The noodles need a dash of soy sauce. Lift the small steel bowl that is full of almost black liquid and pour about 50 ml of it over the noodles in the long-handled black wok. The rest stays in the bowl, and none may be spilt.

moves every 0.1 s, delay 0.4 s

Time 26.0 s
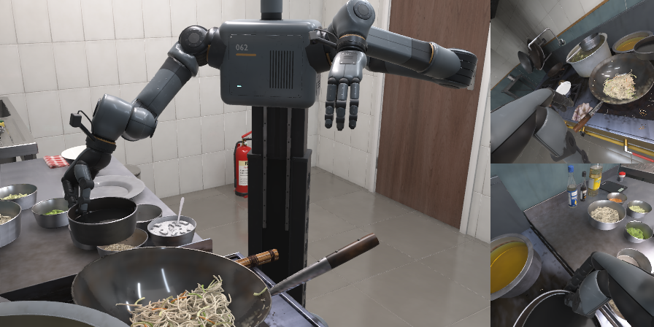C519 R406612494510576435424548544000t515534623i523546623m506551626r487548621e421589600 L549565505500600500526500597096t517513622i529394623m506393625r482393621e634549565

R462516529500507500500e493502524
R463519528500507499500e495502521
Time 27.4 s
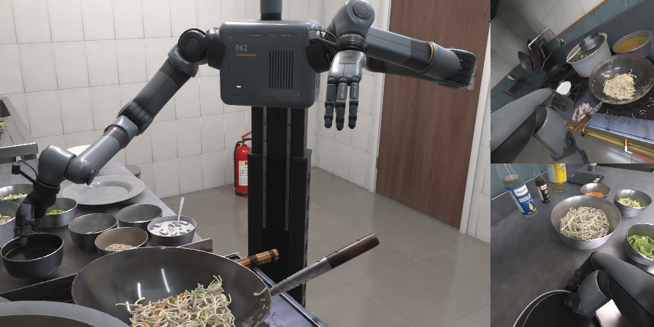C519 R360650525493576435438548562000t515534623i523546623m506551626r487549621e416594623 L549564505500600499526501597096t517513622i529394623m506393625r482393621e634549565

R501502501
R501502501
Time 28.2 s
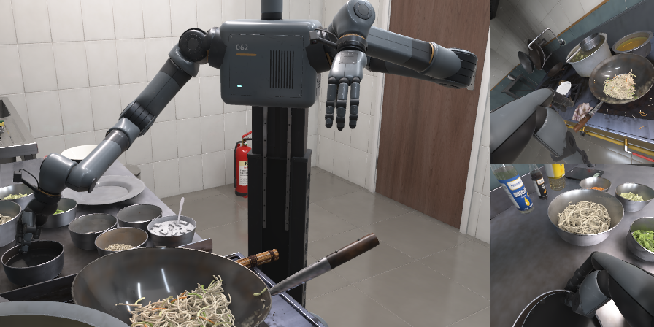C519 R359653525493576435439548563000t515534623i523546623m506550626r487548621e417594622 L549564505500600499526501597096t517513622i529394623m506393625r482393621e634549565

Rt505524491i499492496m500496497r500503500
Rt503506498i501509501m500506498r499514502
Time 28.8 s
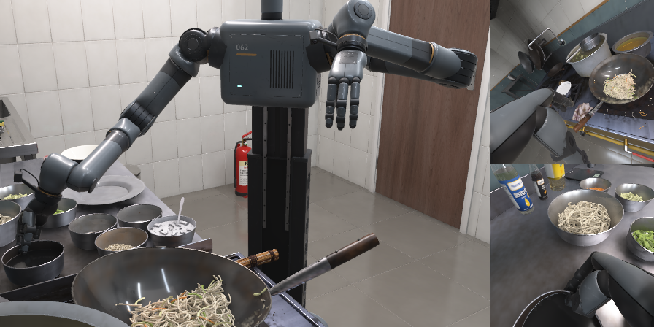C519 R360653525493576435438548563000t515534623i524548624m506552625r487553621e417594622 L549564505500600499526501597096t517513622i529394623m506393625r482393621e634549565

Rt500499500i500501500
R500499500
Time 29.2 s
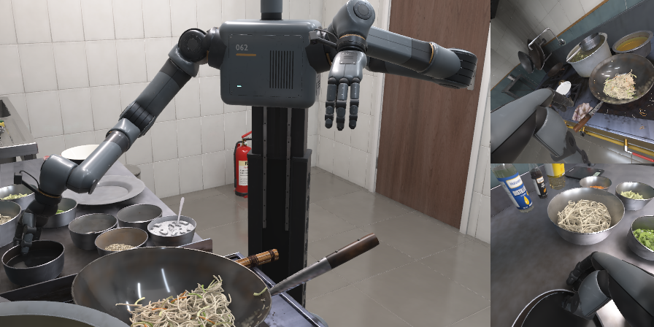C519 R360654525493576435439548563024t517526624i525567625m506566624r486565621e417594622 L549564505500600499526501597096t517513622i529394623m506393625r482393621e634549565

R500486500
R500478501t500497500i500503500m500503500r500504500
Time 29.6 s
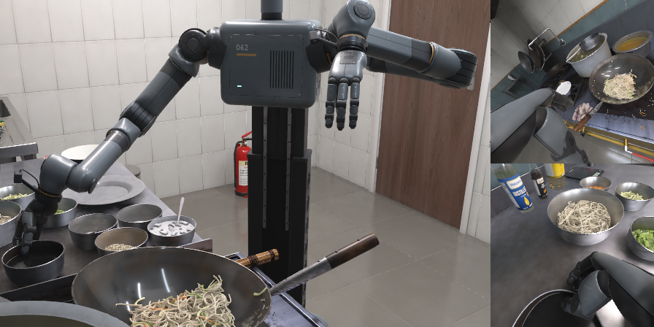C519 R360653525493576435439548563024t517527624i525566625m506567625r486567621e417594622 L549564505500600499526501597096t517513622i529394623m506393625r482393621e634549565

R505458504497500503500t500494500i501505500m500505500r500505500e492494516
R507460507495500505500t500491500i501509500m500508500r499508500
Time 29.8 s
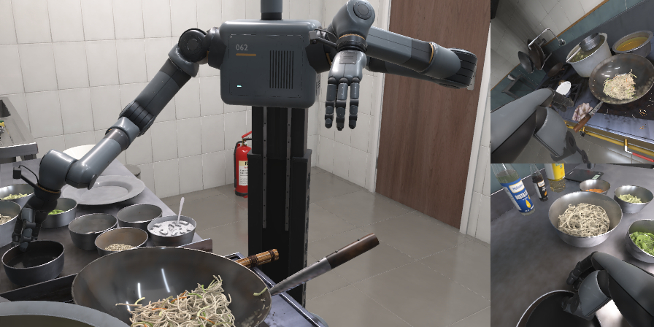C519 R360648525493576435439548563025t517526624i525567625m506567625r486567621e416594623 L549564505500600499526501597096t517513622i529394623m506393625r482393621e634549565

R509466510493500508500t500486500i501514500m500514500r499513500
R510473510492500509500t500483500i502516500m500517500r499515500
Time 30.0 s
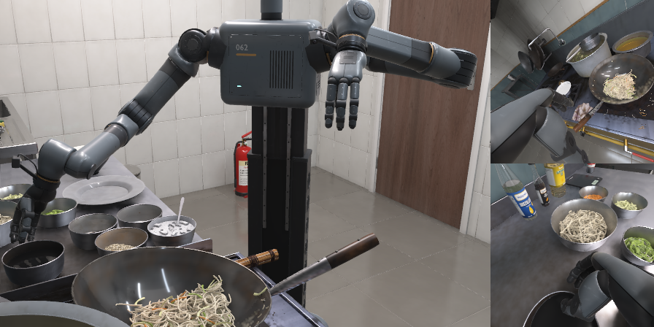C519 R360640526492575435438548563035t517521624i526572625m506573625r485573621e414592625 L549564505500600500526500597096t517513622i529394623m506393625r482393621e634549565

R511479510493500507500r499512500
R510485509495499504500i501506500e507506515
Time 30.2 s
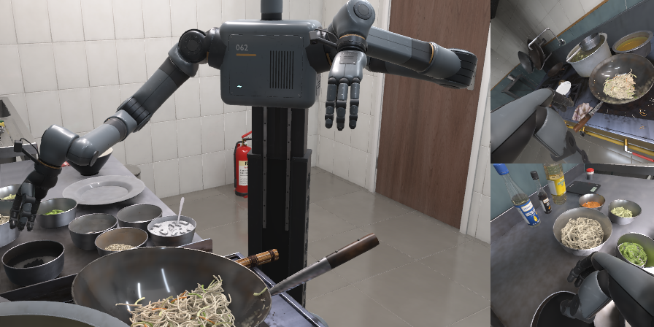C519 R362631527490573432437548561041t517518624i526576625m506576625r485576621e413592630 L549564505500600500526500597096t517513622i529394623m506393625r482393621e634549565

R506491506e508507507
R503496502e507506501
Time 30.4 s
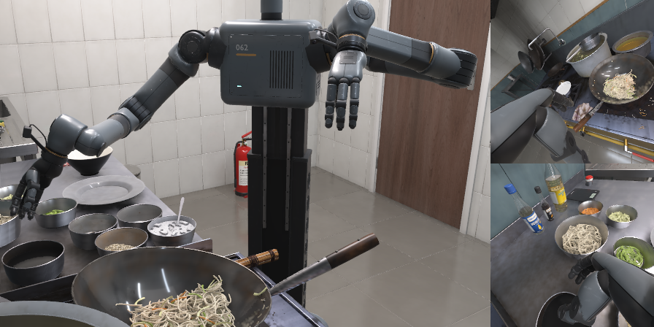C519 R365623530484566427433547557067t517505624i527588625m506589625r484588621e414592635 L549564505500600499526501597096t517513622i529394623m506393625r482393621e634549565

Re504504499
R500500500
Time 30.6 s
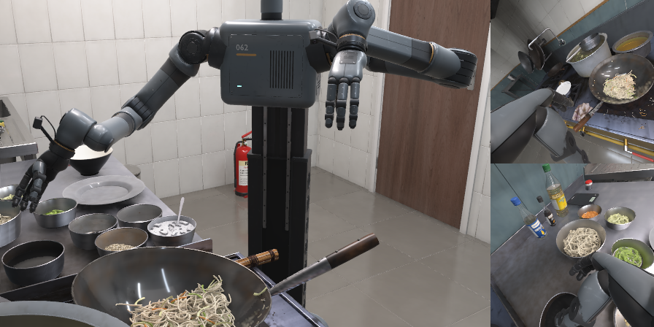C519 R366620532483564425431547556074t517502624i528591625m506592625r483592621e415594639 L549564505500600499526501597096t517513622i529394623m506393625r482393621e634549565

hold
hold
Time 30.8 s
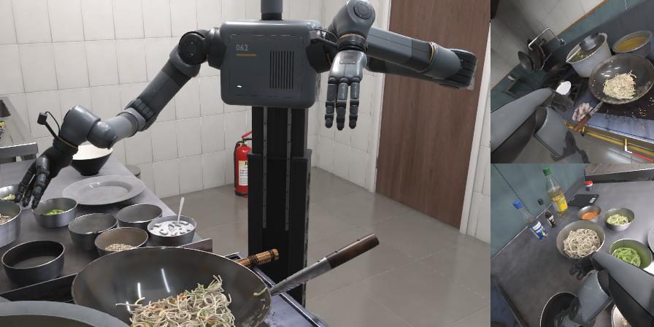C519 R367619532483563425431547555075t517501624i528592625m506592625r483592621e417595640 L549564505500600499526501597096t517513622i529394623m506393625r482393621e634549565

hold
hold
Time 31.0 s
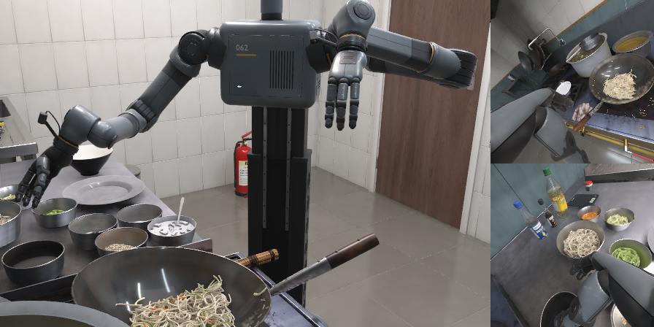C519 R367619532483564425431547555075t517501624i528592625m506592625r483592621e417595639 L549564505500600499526501597096t517513622i529394623m506393625r482393621e634549565

R500501500
hold
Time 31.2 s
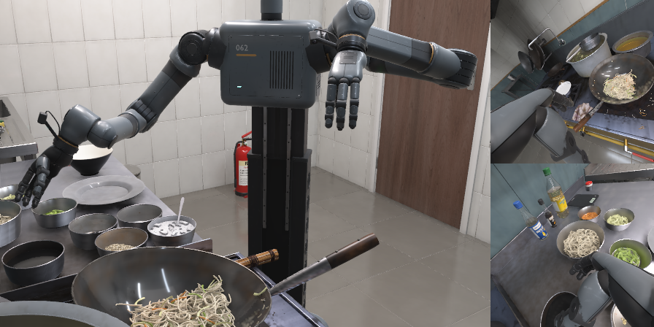C519 R367619532483563425431547555075t517501624i528592625m506592625r483592621e417595639 L549564505500600499526501597096t517513622i529394623m506393625r482393621e634549565

hold
R500500500
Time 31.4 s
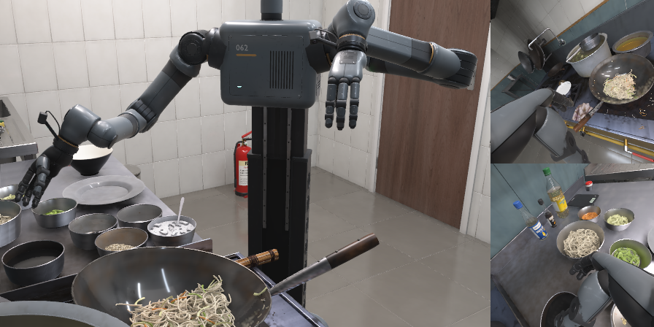C519 R367619532483563425431547555075t517501624i528592625m506592625r483592621e417595639 L549564505500600499526501597096t517513622i529394623m506393625r482393621e634549565

hold
hold
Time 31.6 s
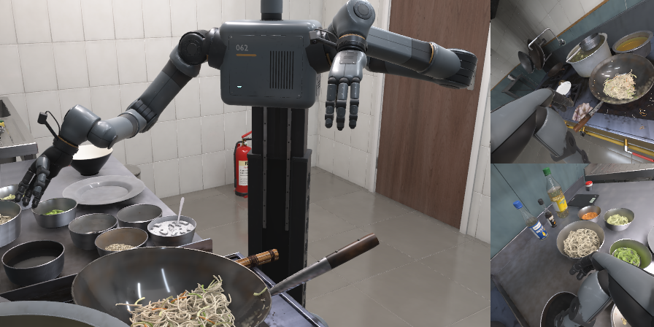C519 R367619532483563425431547555075t517501624i528592625m506592625r483592621e417595639 L549564505500600499526501597096t517513622i529394623m506393625r482393621e634549565

hold
hold
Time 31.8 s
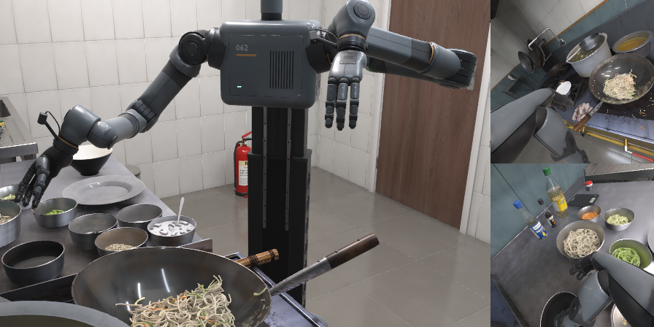C519 R367620532483564425431547555075t517501624i528592625m506592625r483592621e417595639 L549564505500600499526501597096t517513622i529394623m506393625r482393621e634549565

hold
hold
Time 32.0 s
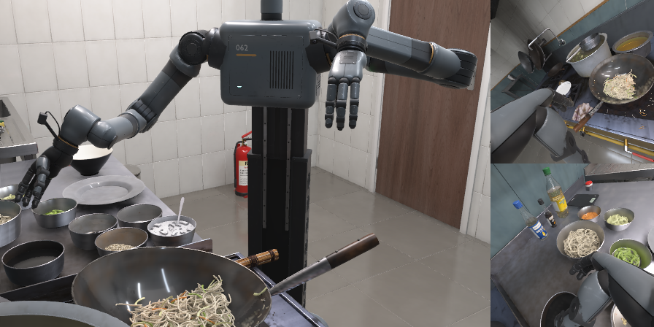C519 R367620532483564425431547555075t517501624i528592625m506592625r483592621e417595639 L549564505500600499526501597096t517513622i529394623m506393625r482393621e634549565

hold
hold
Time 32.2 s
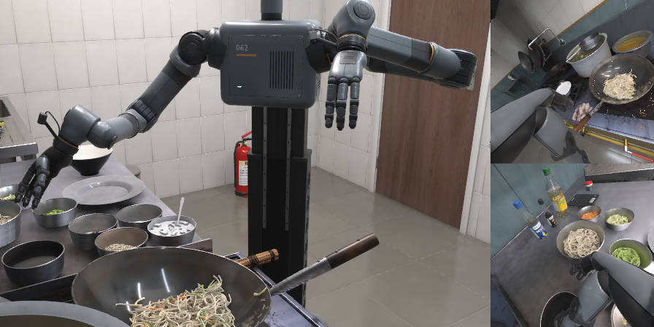C519 R367620532483564425431547555075t517501624i528592625m506592625r483592621e417595639 L549564505500600499526501597096t517513622i529394623m506393625r482393621e634549565

hold
hold
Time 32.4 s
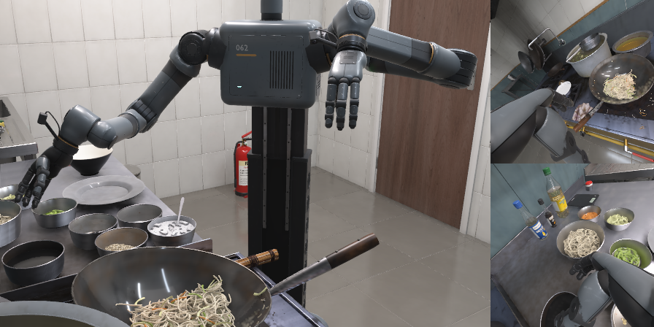C519 R367620532483563425431547555075t517501624i528592625m506592625r483592621e417595639 L549564505500600499526501597096t517513622i529394623m506393625r482393621e634549565

hold
hold
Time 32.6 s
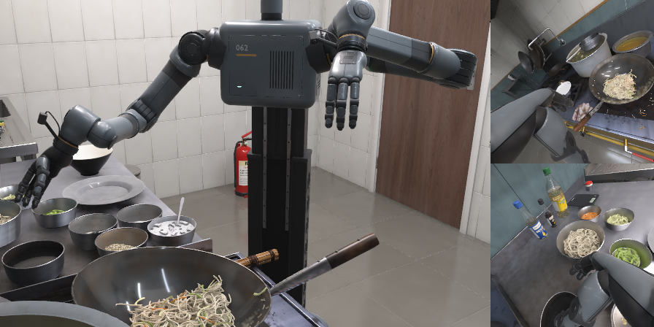C519 R367620532483563425431547555075t517501624i528592625m506592625r483592621e417595639 L549564505500600499526501597096t517513622i529394623m506393625r482393621e634549565

hold
hold
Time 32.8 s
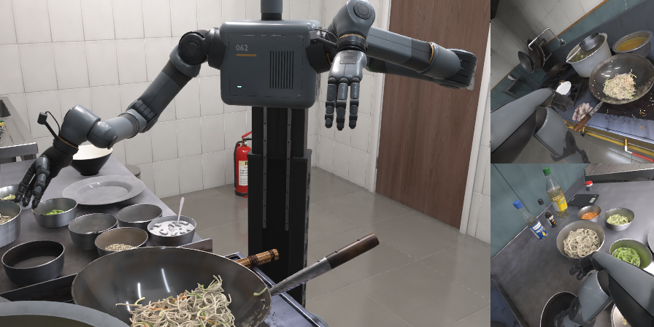C519 R367620532483564425431547555075t517501624i528592625m506592625r483592621e417595639 L549564505500600499526501597096t517513622i529394623m506393625r482393621e634549565

hold
hold
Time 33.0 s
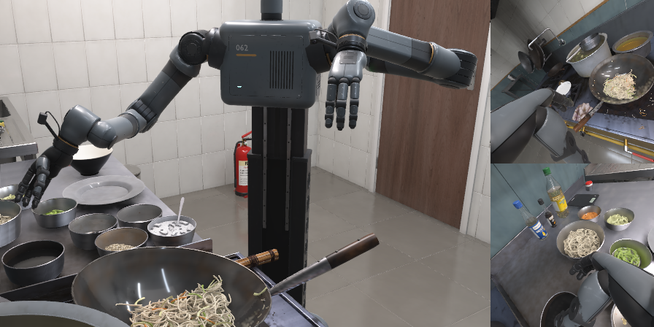C519 R367620532483564425431547555075t517501624i528592625m506592625r483592621e417595639 L549564505500600499526501597096t517513622i529394623m506393625r482393621e634549565

hold
hold
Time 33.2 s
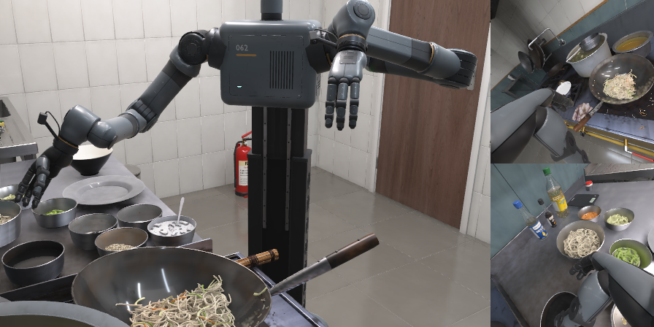C519 R367620532483564425431547555075t517501624i528592625m506592625r483592621e417595639 L549564505500600499526501597096t517513622i529394623m506393625r482393621e634549565

hold
hold
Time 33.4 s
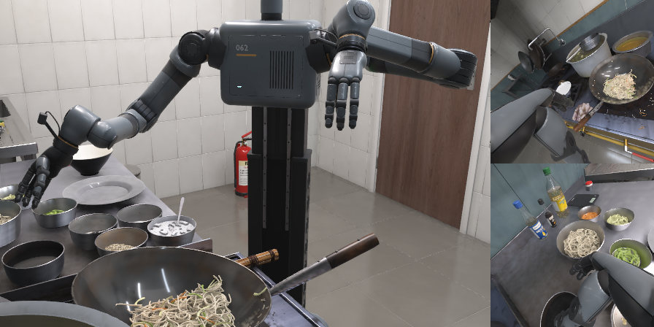C519 R367620532483564425431547555075t517501624i528592625m506592625r483592621e417595639 L549564505500600499526501597096t517513622i529394623m506393625r482393621e634549565

hold
hold
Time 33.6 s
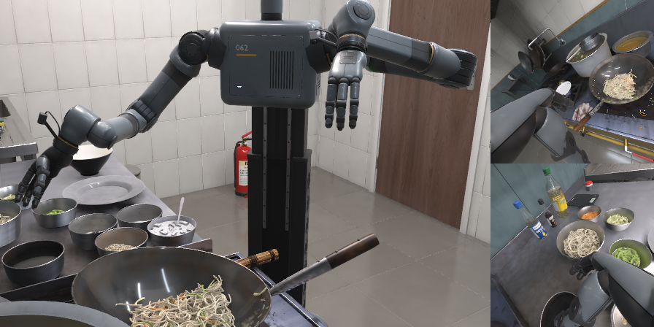C519 R367620532483564425431547555075t517501624i528592625m506592625r483592621e417595639 L549564505500600499526501597096t517513622i529394623m506393625r482393621e634549565

hold
hold
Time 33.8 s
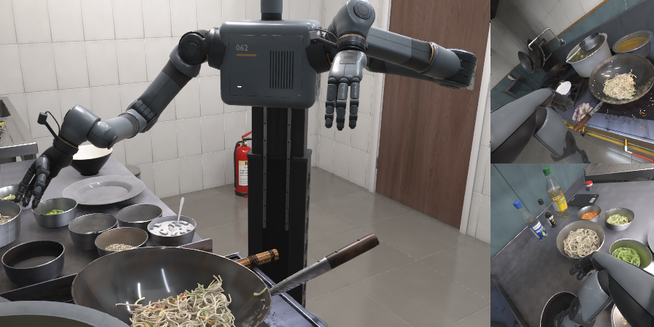C519 R367620532483564425431547555075t517501624i528592625m506592625r483592621e417595639 L549564505500600499526501597096t517513622i529394623m506393625r482393621e634549565

hold
hold
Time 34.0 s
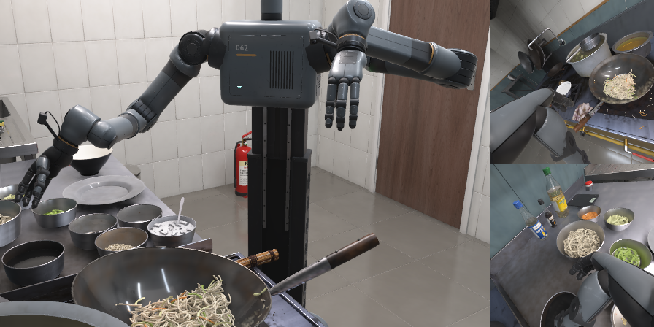C519 R367620532483564425431547555075t517501624i528592625m506592625r483592621e417595639 L549564505500600499526501597096t517513622i529394623m506393625r482393621e634549565

hold
hold
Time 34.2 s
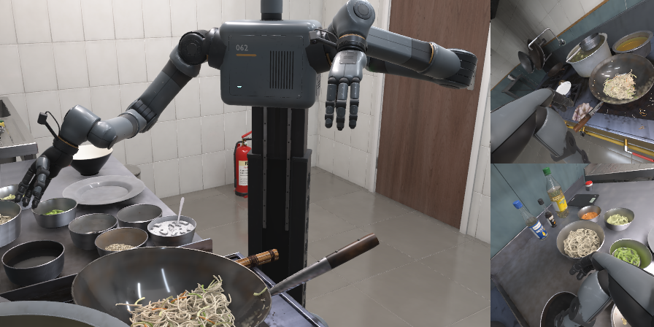C519 R367620532483564425431547555075t517501624i528592625m506592625r483592621e417595639 L549564505500600499526501597096t517513622i529394623m506393625r482393621e634549565

hold
hold
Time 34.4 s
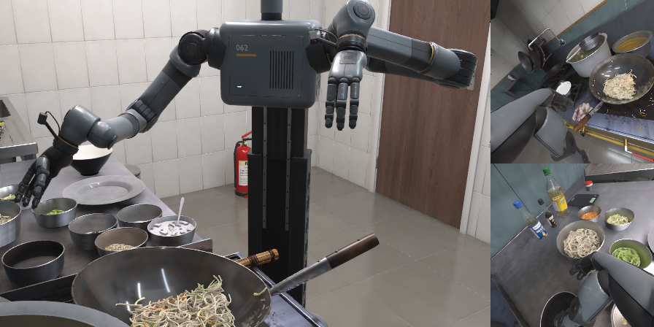C519 R367620532483564425431547555075t517501624i528592625m506592625r483592621e417595639 L549564505500600499526501597096t517513622i529394623m506393625r482393621e634549565

hold
hold
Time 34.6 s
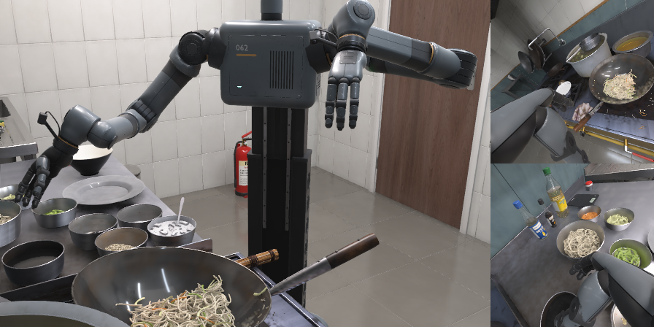C519 R367620532483564425431547555075t517501624i528592625m506592625r483592621e417595639 L549564505500600499526501597096t517513622i529394623m506393625r482393621e634549565

hold
hold
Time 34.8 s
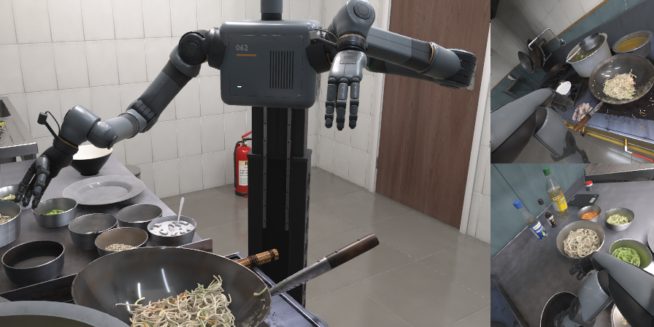C519 R367620532483564425431547555075t517501624i528592625m506592625r483592621e417595639 L549564505500600499526501597096t517513622i529394623m506393625r482393621e634549565

hold
hold
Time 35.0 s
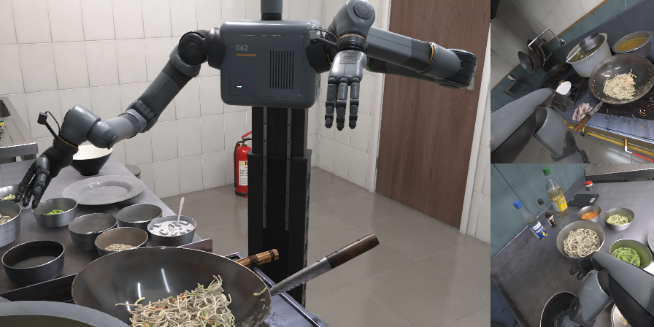C519 R367620532483564425431547555075t517501624i528592625m506592625r483592621e417595639 L549564505500600499526501597096t517513622i529394623m506393625r482393621e634549565

hold
hold
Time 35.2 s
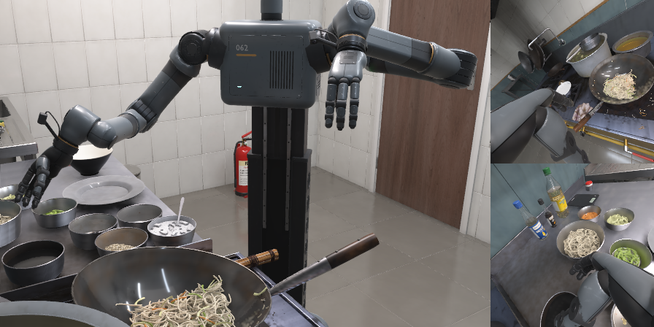C519 R367620532483564425431547555075t517501624i528592625m506592625r483592621e417595639 L549564505500600499526501597096t517513622i529394623m506393625r482393621e634549565

hold
hold
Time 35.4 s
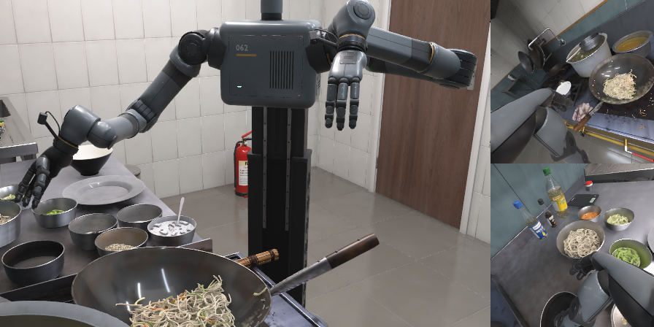C519 R367620532483564425431547555075t517501624i528592625m506592625r483592621e417595639 L549564505500600499526501597096t517513622i529394623m506393625r482393621e634549565

hold
hold
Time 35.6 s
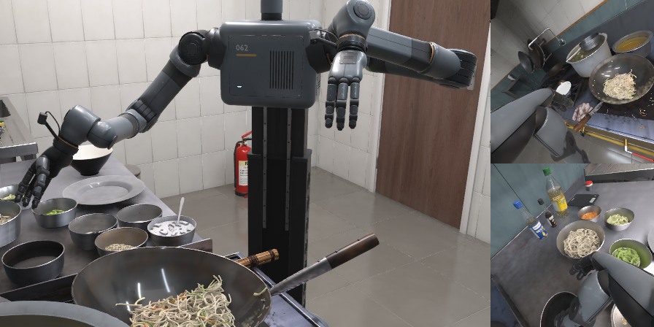C519 R367620532483564425431547555075t517501624i528592625m506592625r483592621e417595639 L549564505500600499526501597096t517513622i529394623m506393625r482393621e634549565

hold
hold
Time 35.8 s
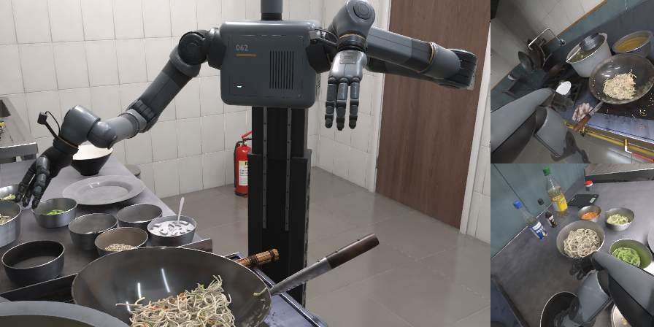C519 R367620532483564425431547555075t517501624i528592625m506592625r483592621e417595639 L549564505500600499526501597096t517513622i529394623m506393625r482393621e634549565

hold
hold
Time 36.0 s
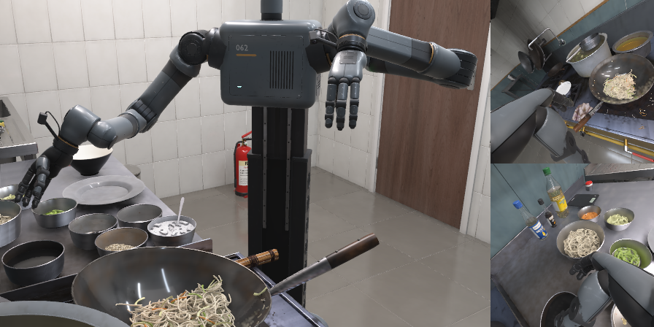C519 R367620532483564425431547555075t517501624i528592625m506592625r483592621e417595639 L549564505500600499526501597096t517513622i529394623m506393625r482393621e634549565

hold
hold
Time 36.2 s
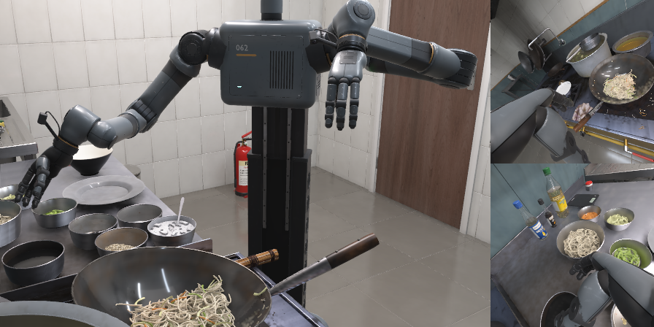C519 R367620532483564425431547555075t517501624i528592625m506592625r483592621e417595639 L549564505500600499526501597096t517513622i529394623m506393625r482393621e634549565

hold
hold
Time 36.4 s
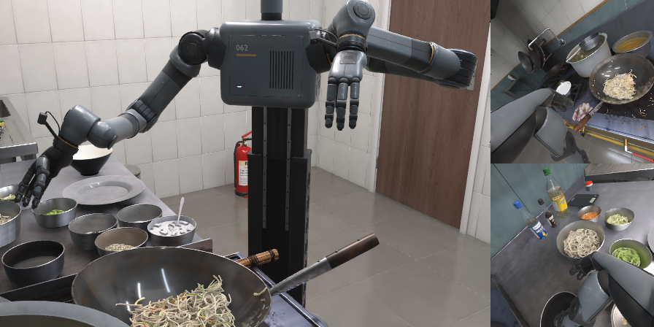C519 R367620532483564425431547555075t517501624i528592625m506592625r483592621e417595639 L549564505500600499526501597096t517513622i529394623m506393625r482393621e634549565

hold
hold
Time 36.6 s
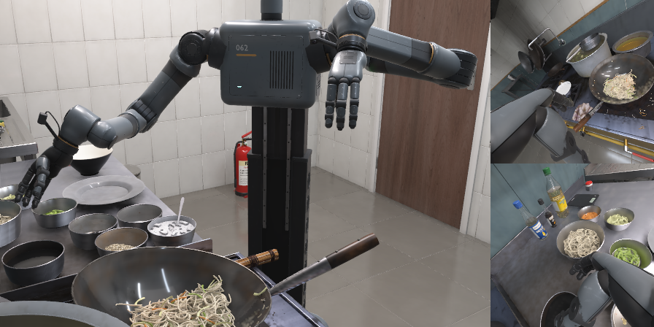C519 R367620532483564425431547555075t517501624i528592625m506592625r483592621e417595639 L549564505500600499526501597096t517513622i529394623m506393625r482393621e634549565

hold
hold
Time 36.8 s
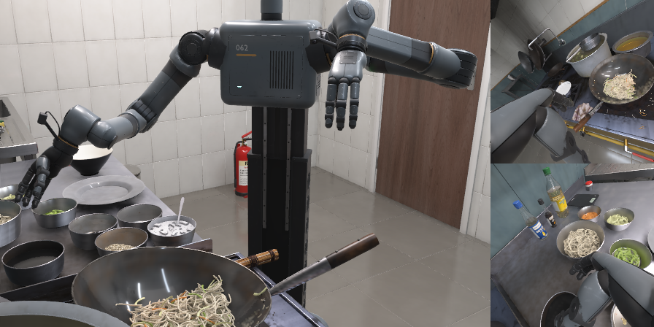C519 R367620532483564425431547555075t517501624i528592625m506592625r483592621e417595639 L549564505500600499526501597096t517513622i529394623m506393625r482393621e634549565

hold
hold
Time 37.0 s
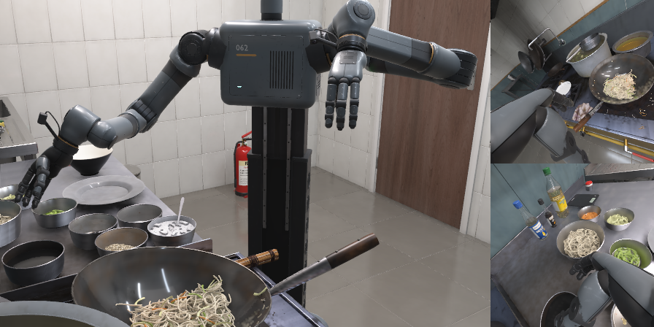C519 R367620532483564425431547555075t517501624i528592625m506592625r483592621e417595639 L549564505500600499526501597096t517513622i529394623m506393625r482393621e634549565

hold
hold
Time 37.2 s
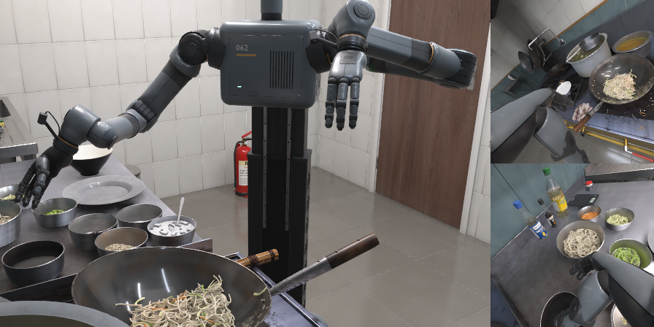C519 R367620532483564425431547555075t517501624i528592625m506592625r483592621e417595639 L549564505500600499526501597096t517513622i529394623m506393625r482393621e634549565

hold
hold
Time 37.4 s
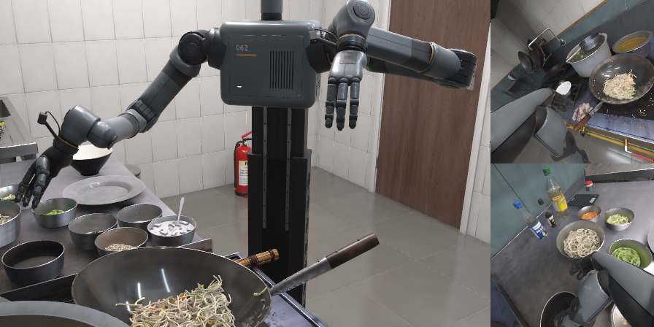C519 R367620532483564425431547555075t517501624i528592625m506592625r483592621e417595639 L549564505500600499526501597096t517513622i529394623m506393625r482393621e634549565

hold
hold
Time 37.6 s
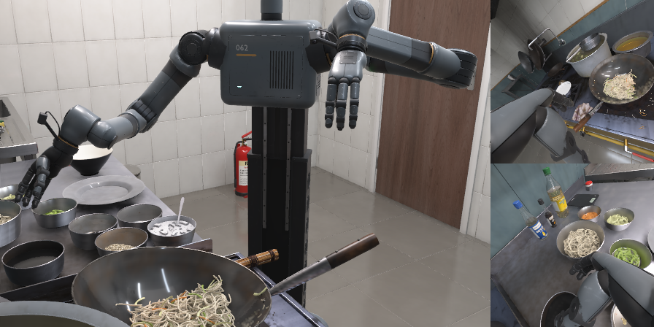C519 R367620532483564425431547555075t517501624i528592625m506592625r483592621e417595639 L549564505500600499526501597096t517513622i529394623m506393625r482393621e634549565

hold
hold
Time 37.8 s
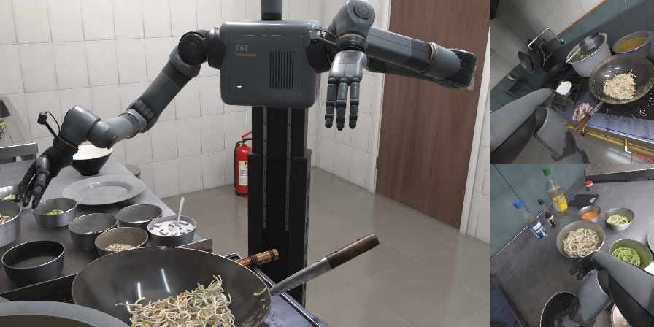C519 R367620532483564425431547555075t517501624i528592625m506592625r483592621e417595639 L549564505500600499526501597096t517513622i529394623m506393625r482393621e634549565

hold
hold
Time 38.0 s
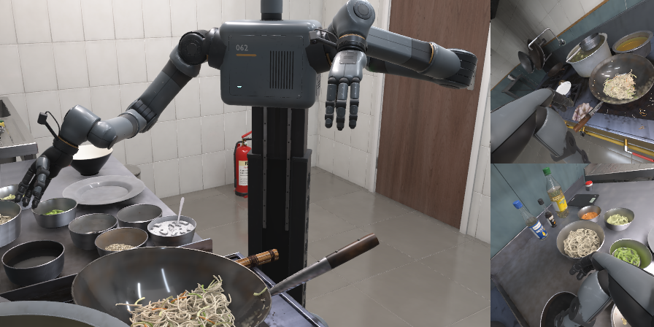C519 R367620532483564425431547555075t517501624i528592625m506592625r483592621e417595639 L549564505500600499526501597096t517513622i529394623m506393625r482393621e634549565

hold
hold
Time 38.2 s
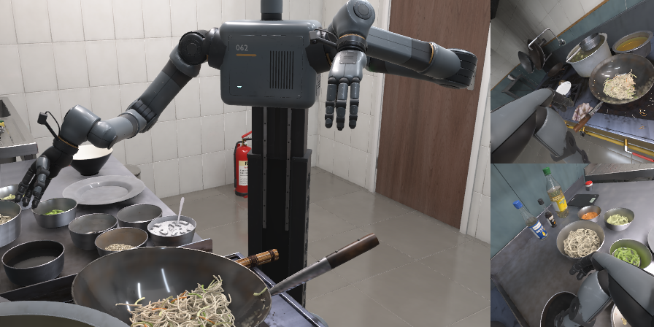C519 R367620532483564425431547555075t517501624i528592625m506592625r483592621e417595639 L549564505500600499526501597096t517513622i529394623m506393625r482393621e634549565

hold
hold
